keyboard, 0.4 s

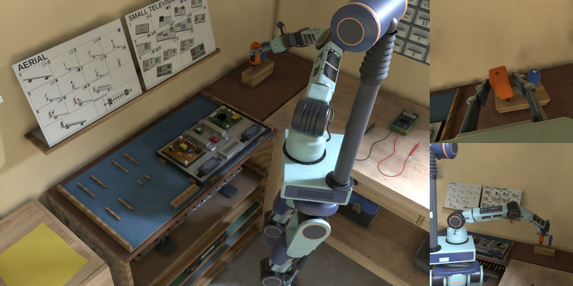R 227 1101 1889, -66 54 52, 62 -1 79, 62. Base. Camera 1299, 1 68 74, 100 -1 0

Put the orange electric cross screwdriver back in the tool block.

> d42 r35 s33
